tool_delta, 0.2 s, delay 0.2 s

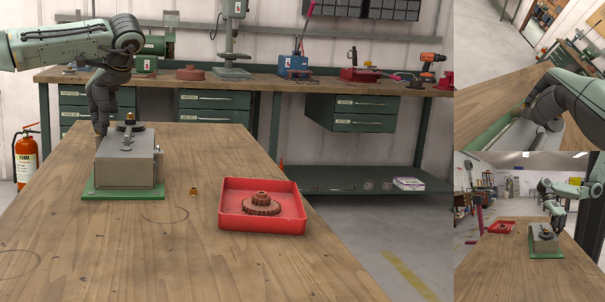R -299 260 1111, 0 100 0, -54 0 84, 4, tips 19 39 149, 22 72 150, 8 53 89, -13 49 79. Base. Camera 364, 1 26 96, 100 -6 0

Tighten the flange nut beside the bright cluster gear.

R501500501500500577496t502512496i502488496m500500494r500500495 B500500500
